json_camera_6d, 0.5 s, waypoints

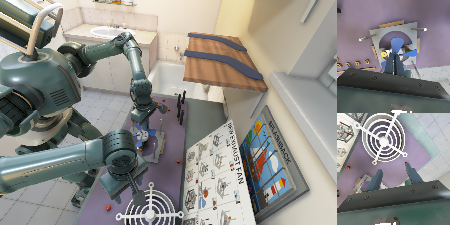R -118 228 474, -8 74 66, -69 44 -57, 63. L -103 65 721, -3 73 68, -51 57 -64, 4. Base. Camera 675, 7 -74 -66
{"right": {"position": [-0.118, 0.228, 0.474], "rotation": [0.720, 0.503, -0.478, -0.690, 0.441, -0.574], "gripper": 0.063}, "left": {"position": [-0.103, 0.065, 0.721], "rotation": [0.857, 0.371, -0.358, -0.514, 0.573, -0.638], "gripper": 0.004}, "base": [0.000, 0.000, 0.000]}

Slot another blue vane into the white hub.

{"right": {"position": [-0.118, 0.228, 0.474], "rotation": [0.720, 0.504, -0.478, -0.690, 0.441, -0.574], "gripper": 0.063}, "left": {"position": [-0.104, 0.086, 0.729], "rotation": [0.894, 0.324, -0.308, -0.446, 0.595, -0.669], "gripper": 0.000}, "base": [0.001, 0.000, 0.001]}
